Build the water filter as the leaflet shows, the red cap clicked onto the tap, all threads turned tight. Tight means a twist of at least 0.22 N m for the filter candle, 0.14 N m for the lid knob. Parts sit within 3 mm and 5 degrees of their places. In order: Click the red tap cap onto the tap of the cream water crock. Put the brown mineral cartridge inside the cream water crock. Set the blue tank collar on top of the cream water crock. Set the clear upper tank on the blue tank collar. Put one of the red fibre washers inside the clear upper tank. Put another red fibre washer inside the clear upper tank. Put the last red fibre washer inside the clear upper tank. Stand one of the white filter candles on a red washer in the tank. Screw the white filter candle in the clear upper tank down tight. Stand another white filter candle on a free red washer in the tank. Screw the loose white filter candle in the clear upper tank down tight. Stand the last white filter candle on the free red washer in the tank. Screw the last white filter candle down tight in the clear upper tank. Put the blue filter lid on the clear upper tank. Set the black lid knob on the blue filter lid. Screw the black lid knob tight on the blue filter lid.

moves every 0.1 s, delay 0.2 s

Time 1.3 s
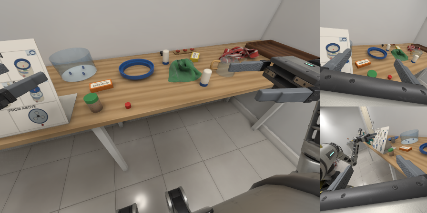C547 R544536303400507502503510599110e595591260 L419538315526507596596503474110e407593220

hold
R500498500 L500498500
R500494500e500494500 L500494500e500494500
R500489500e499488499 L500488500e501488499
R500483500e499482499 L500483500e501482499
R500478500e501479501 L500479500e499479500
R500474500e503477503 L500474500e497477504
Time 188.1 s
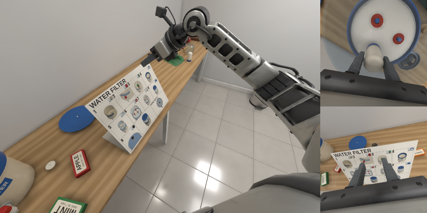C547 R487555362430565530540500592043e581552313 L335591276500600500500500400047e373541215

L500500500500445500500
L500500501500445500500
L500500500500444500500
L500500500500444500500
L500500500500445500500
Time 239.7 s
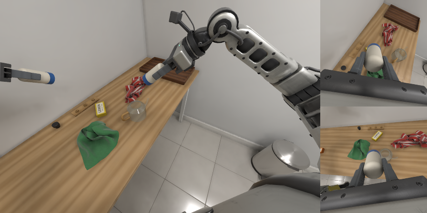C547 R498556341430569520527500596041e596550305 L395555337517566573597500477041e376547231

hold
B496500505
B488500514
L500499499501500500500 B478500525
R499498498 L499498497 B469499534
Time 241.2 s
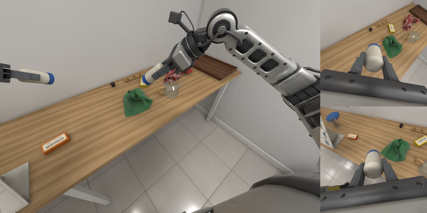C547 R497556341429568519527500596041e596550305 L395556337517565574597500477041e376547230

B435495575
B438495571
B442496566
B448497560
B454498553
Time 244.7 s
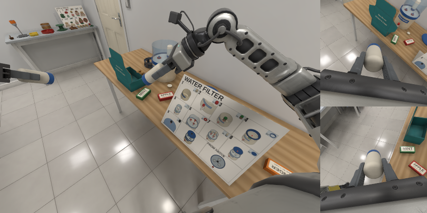C547 R497556341429568519527500596041e596550305 L394555337517565574597500477041e375547230

B552503562
B548503557
L501499499 B543502551
B538501545
B533501539
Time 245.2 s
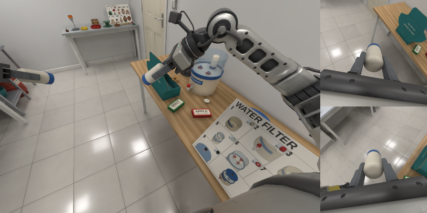C547 R497556341429568519527500596041e596550305 L394555337517565574597500477041e376547230

R502499499 B527501532
L500499500 B521501525
L501499500 B515500517
L502499500 B509500510
B505500502
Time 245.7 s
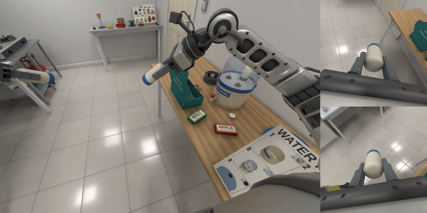C547 R498556341429568519527500596041e595550306 L395556337517565574597500477041e375547230

R501499499 B510500492
B523499480
B539499468
R500502504 L500502504 B550498459
L500501503 B557498454
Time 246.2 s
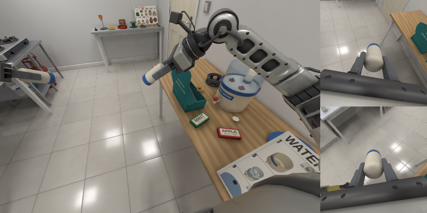C546 R498555341429568520527499596041e596550306 L395555337517565574597501477041e376547232

R501500500 B558498453
B556498455
B549498460
L501499499 B538498468
B524499480
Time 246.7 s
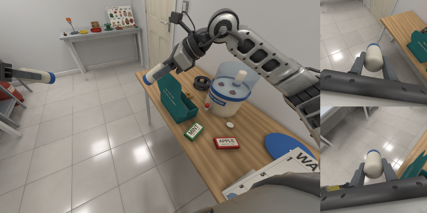C547 R498556341429568519527500596041e597550304 L395555338517565574597500477041e376547231

L500498497 B509500492
R499498497 L499498496
hold
hold
hold
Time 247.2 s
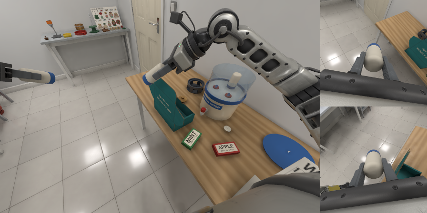C547 R498556341429568519527500596041e596550305 L395555337517565574597500477041e376547231

hold
hold
R514498504499503497500
R529497510498507494500
R541495514496509491500
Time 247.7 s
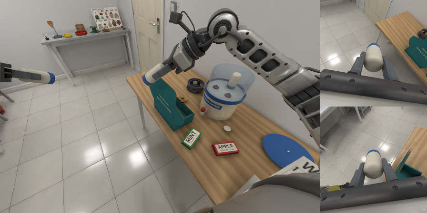C547 R498556341429568519527500596041e596550305 L395555337517565574597500477041e376547231

R549495516495511489500
R553495517494512488500
R554497518494512488500
R554499517493512488500
R554500517493513489500
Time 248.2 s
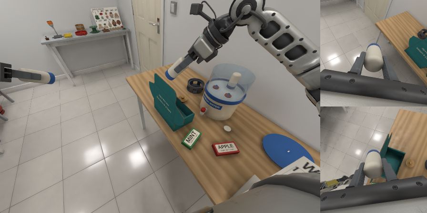C547 R520554348446581525543501590041e604543301 L395555337517565574597500477041e376547231

R554501517493512489500
R554502516492512489500
R553503516492512489500
R553504516492512489500
R553507515492512490500
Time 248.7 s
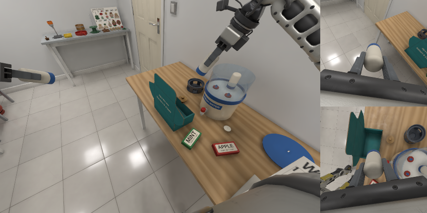C547 R547554357468592523561502579041e608538298 L395555337517565574597500477041e376547231

R552512515491513490500
R550516515490513491500
R547521514490512492500
R539528511492509493500
R529534508494507494500
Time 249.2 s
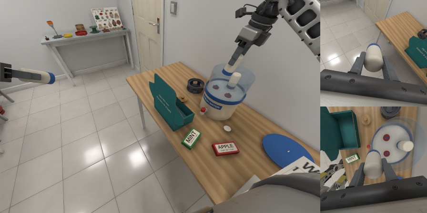C547 R579559366491599509580502560041e606535299 L395555337517565574597500477041e376547231

R515533504
R504527502
R500514500
R499504500
hold
